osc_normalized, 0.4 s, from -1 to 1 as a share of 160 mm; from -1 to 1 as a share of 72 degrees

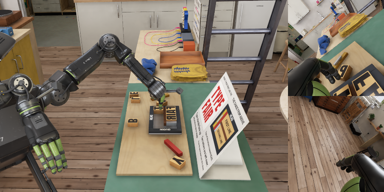R 419 25 267, 0 0 -100, 100 0 0, 96, tips 15 -12 123, 21 106 124, 4 106 125, -13 107 122, -28 104 102. L 167 698 76, -21 19 -96, 70 -66 -28, 41, tips 15 -19 124, 24 -75 125, 7 -75 125, -10 -40 66, -22 -39 59. Base. Camera 1129 -210 828, -68 56 -47, 65 76 -3

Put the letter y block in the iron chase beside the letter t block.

[0.033, 0.029, -0.014, -0.003, 0.004, 0.000, -1.00, 0.000, 0.000, 0.000, 0.000, 0.000, 0.000, 0.000, 0.000, 0.000, 0.000, 0.000, 0.000, 0.000, 0.000, 0.000, 0.030, 0.023, -0.028, -0.003, 0.003, 0.000, 0.13, 0.000, 0.000, 0.000, 0.000, 0.000, 0.000, 0.000, 0.000, 0.000, 0.000, 0.000, 0.000, 0.000, 0.000, 0.000, 0.131, 0.144, 0.000]
